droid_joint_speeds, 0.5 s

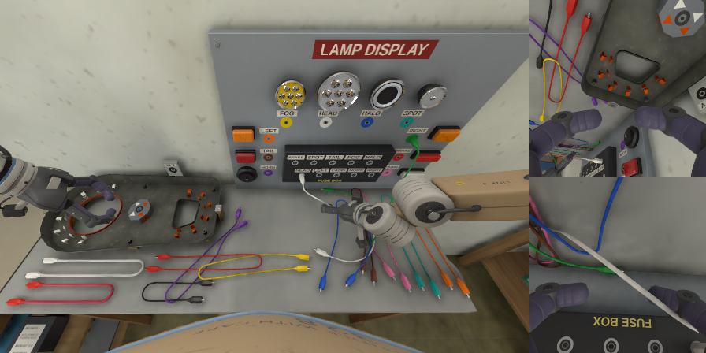R joints 76 42 -113 120 -41 -62 53, 421 -231 929, 65 4 -76, -6 100 0, 47, tips 0 -32 130, 0 32 131. L joints 128 81 -124 127 -64 13 -12, 330 343 1075, 22 -38 -90, 87 50 0, 26, tips 0 22 130, 0 -21 131. Torso joints 605. Base. Head 0 50. Camera 92 1 1469, 64 0 -77, 0 -100 0

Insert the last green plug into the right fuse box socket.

[0.07, 0.48, -0.06, 0.26, 0.39, 0.17, -0.42, 0.71, 0.000, 0.011, -0.003, 0.000, -0.019, -0.006, 0.00, 0.00, 0.00, 0.00, 0.00, 0.00, 0.00, 0.79, 0.000, 0.000, 0.000, 0.000, 0.000, 0.000, -0.001, 0.000, 0.000, 0.000, 0.00, 0.00]
